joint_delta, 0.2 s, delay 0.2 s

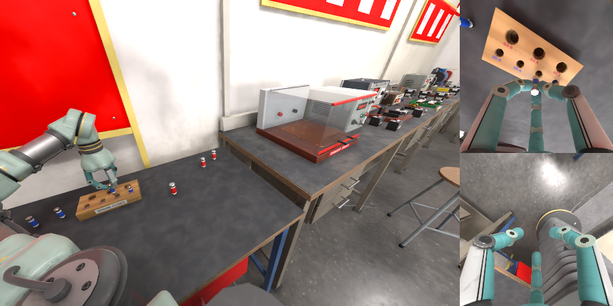R joints 135 42 -126 117 -88 88 37, 423 -208 960, 0 -1 -100, -100 3 0, 50, tips 0 -33 146, 29 16 147, -28 17 147. L joints 92 115 -77 93 -139 132 -28, 161 698 894, 0 0 -100, 74 67 0, 8, tips 0 10 145, 12 -7 145, -10 -6 146. Torso joints 239. Base. Head 40 30. Camera 102 69 1300, 66 55 -51, 64 -77 0

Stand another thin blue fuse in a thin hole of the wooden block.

R500500500500500500500501t500500500i500500499m499500499 L508490486491502486509497t500484491i478512485m522513484 B500500500
